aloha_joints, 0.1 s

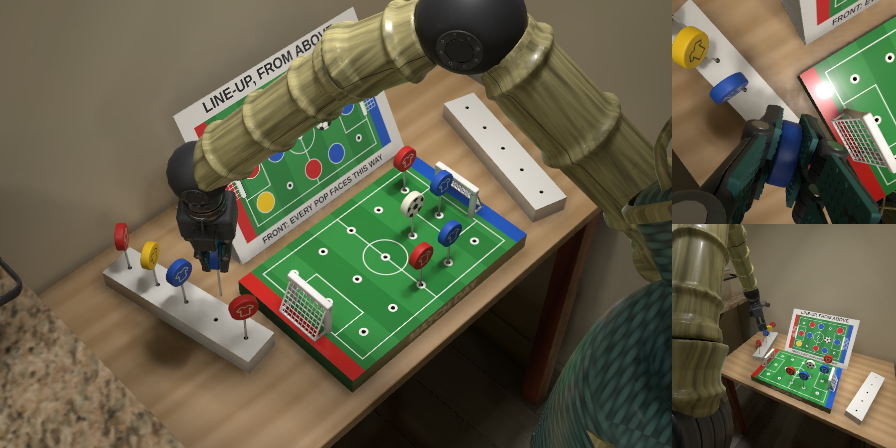R joints 139 -13 16 97 -17 -39 89, 770 -5 207, 11 -15 -98, -83 -56 0, 14. Torso joints 668. Camera 10 686 1462, 39 -52 -76, -79 -61 0
[2.429, -0.233, 0.272, 1.686, -0.298, -0.684, 1.558, 0.13, 0.668]

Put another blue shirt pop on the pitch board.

[2.497, -0.206, 0.244, 1.749, -0.251, -0.713, 1.616, 0.10, 0.668]
